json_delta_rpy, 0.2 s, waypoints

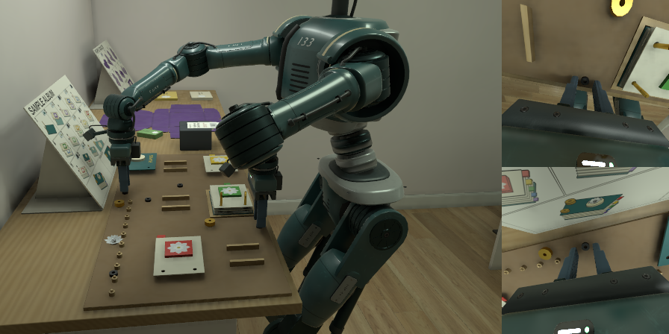R 544 -97 35, 0 1 -100, -3 -100 -1, 28. L 220 125 31, 0 0 -100, -2 -100 0, 28. Base. Camera 415 1057 527, -17 -92 -36, -99 17 3

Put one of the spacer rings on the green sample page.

{"right": {"position": {"x": 1.3, "y": -0.2, "z": -4.4}, "rotation": {"roll": -0.1, "pitch": -0.4, "yaw": 0.0}}, "left": {"position": {"x": 0.2, "y": 0.3, "z": 0.5}, "rotation": {"roll": -0.2, "pitch": -0.1, "yaw": -0.1}}, "base": {"forward": 0.0, "left": -0.1, "turn_left": 0.0}}
